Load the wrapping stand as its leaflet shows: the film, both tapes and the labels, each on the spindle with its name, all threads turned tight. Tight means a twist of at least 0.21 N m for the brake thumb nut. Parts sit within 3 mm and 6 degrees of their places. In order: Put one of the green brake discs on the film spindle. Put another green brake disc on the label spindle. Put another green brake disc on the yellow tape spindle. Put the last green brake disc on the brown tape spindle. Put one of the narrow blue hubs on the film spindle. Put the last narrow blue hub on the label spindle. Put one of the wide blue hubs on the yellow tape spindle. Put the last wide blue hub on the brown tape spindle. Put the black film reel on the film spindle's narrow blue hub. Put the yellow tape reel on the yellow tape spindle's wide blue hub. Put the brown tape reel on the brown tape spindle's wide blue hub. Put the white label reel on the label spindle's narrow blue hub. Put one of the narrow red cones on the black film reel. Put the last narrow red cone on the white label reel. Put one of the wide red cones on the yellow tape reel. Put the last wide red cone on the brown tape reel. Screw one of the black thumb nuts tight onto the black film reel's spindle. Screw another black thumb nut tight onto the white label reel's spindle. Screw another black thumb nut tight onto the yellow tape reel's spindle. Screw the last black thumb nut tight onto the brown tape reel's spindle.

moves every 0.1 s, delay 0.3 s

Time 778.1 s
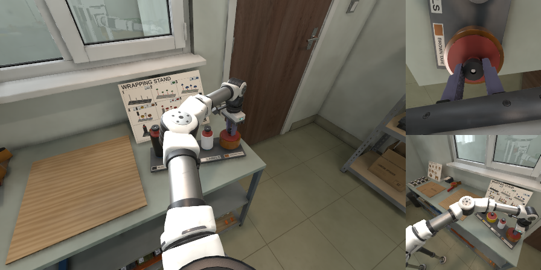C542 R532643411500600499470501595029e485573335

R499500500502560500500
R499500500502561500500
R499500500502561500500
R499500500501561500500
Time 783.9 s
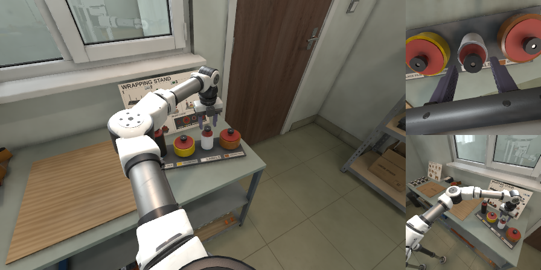C542 R505631405500600500596500528052e461568326

R500501500
R500500500500500500460
R500500500500500500460
R500500500500500500460
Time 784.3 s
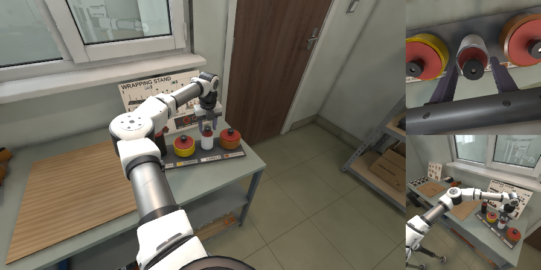C542 R505634405500600500596500528052e461569326

hold
R500500500500500500460
R500500500500500500466
hold
hold
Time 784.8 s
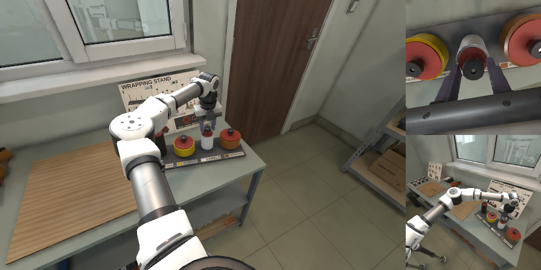C542 R505634405500600500596500528030e461569326

R500500500500501500500
R500500500500506500500
R500500500500512500500
R500500500500516500500
R500500500500517500500
R500500500500518500500
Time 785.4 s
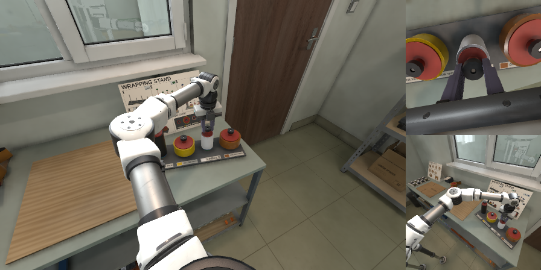C542 R505634405500600500597500525029e461569326

R500500500500517500500
R500500500500512500500
hold
hold
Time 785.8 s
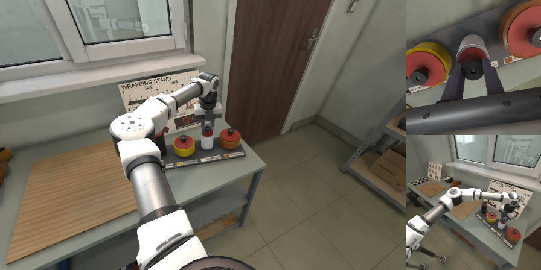C542 R505634405500600499600500505029e461570326

R500500500501504499519
hold
hold
R500500500500503500500
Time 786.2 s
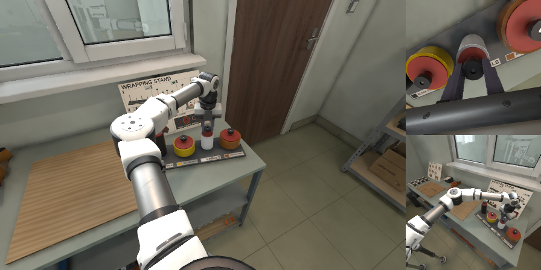C542 R505634405500600499600500500029e461570326

hold
hold
hold
hold
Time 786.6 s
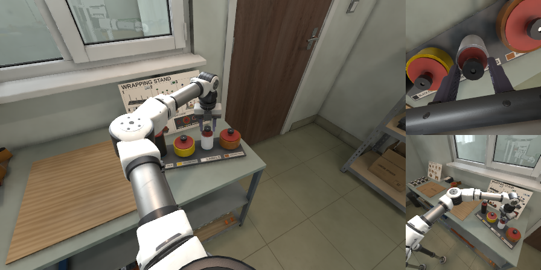C542 R505634405500600500600500497048e461570326

R500489500
R500479499500500500540
R501473492500497500540e496482495
R504475484500494500540
R506473475500491500540
